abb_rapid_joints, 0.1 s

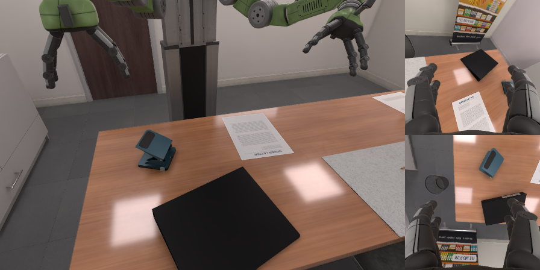R joints 26 4 94 20 106 164 -11, 492 -401 388, 0 0 -100, 0 100 0, 126, tips 18 -74 147, 18 74 147, -18 74 147, -18 -74 147. L joints 28 -29 83 60 91 -113 90, 549 219 373, 56 -62 -55, -50 -78 37, 126, tips 18 74 147, 18 -74 147, -18 -74 147, -18 74 147. Torso joints 782. Camera 1008 -322 571, -75 26 -60, 33 94 -1
T_ROB_R: MoveAbsJ [26.3,3.6,94.1,20.3,105.6,164.2,-10.8], vmax, fine, tool0;
T_ROB_R: g_MoveTo 126.1;
T_ROB_R: Set_thumb [18.4,-73.8,146.7];
T_ROB_R: Set_index [18.4,73.6,146.7];
T_ROB_R: Set_middle [-18.4,73.6,146.7];
T_ROB_R: Set_ring [-18.4,-73.6,146.7];
T_ROB_L: MoveAbsJ [28.5,-28.6,82.7,59.9,91.2,-112.7,90.2], vmax, fine, tool0;
T_ROB_L: g_MoveTo 126.1;
T_ROB_L: Set_thumb [18.4,74.0,146.6];
T_ROB_L: Set_index [18.4,-74.1,146.5];
T_ROB_L: Set_middle [-18.4,-74.1,146.5];
T_ROB_L: Set_ring [-18.4,74.1,146.5];
Set_torso [781.9];

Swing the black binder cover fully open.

T_ROB_R: MoveAbsJ [26.3,3.9,95.0,19.3,105.3,164.4,-11.1], vmax, fine, tool0;
T_ROB_L: MoveAbsJ [28.5,-28.6,83.3,59.4,91.3,-112.9,90.4], vmax, fine, tool0;
Set_torso [755.5];
